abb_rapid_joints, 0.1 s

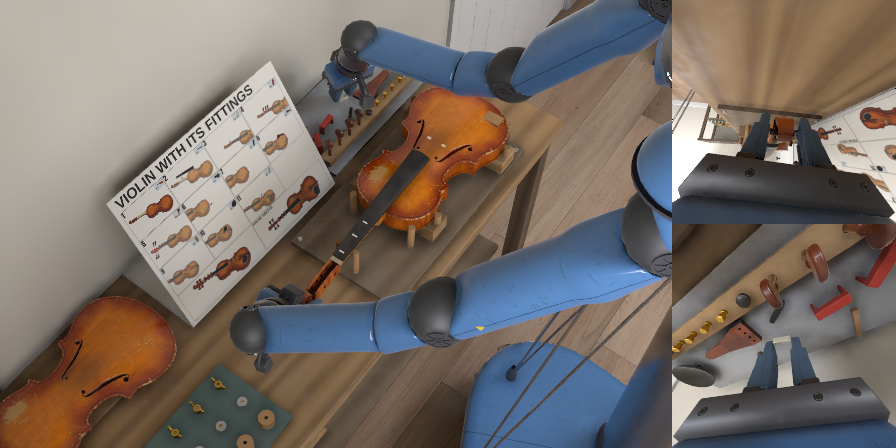R joints 19 29 55 -9 -67 29, 628 -436 889, 24 -24 -94, 71 70 0, 22. L joints 3 37 34 43 -88 -123, 579 89 907, -17 -70 -70, 94 -32 10, 39. Torso joints 804. Base. Camera 309 904 2378, 14 -55 -82, -98 -22 -2
T_ROB_R: MoveAbsJ [18.6,29.3,54.7,-9.5,-66.5,29.4], vmax, fine, tool0;
T_ROB_R: g_MoveTo 22.2;
T_ROB_L: MoveAbsJ [3.1,37.0,34.3,43.4,-88.2,-122.8], vmax, fine, tool0;
T_ROB_L: g_MoveTo 38.6;
Set_torso [803.8];
Set_base [0.0,0.0,0.0];

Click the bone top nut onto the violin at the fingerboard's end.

T_ROB_R: MoveAbsJ [15.9,23.3,70.8,-6.7,-75.5,20.4], vmax, fine, tool0;
T_ROB_R: g_MoveTo 0.1;
T_ROB_L: MoveAbsJ [3.1,37.0,34.3,43.4,-88.2,-122.6], vmax, fine, tool0;
T_ROB_L: g_MoveTo 0.7;
Set_base [-0.1,-0.1,0.0];
